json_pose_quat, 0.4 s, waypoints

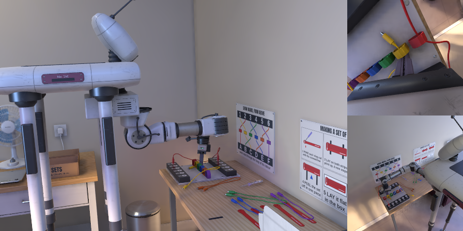R 638 381 29, -10 4 -99, 37 93 1, 1. Base. Camera 43 -1409 608, 24 96 -16, 97 -25 -5
{"arm": {"position": [0.638, 0.381, 0.029], "rotation": [0.052, -0.187, -0.981, -0.013], "gripper": 0.001}, "base": [0.000, 0.000, 0.000]}

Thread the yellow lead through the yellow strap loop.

{"arm": {"position": [0.638, 0.380, 0.029], "rotation": [0.051, -0.187, -0.981, -0.017], "gripper": 0.018}}
